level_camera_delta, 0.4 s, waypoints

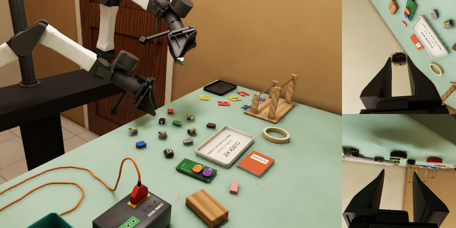R -37 496 1014, 88 48 -7, 8 1 100, 53. L 36 282 998, 34 49 -80, 9 83 55, 30. Camera 546, 3 45 89, 100 -6 0

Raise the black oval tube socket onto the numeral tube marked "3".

R505505503500500498500 L500496500499500500490
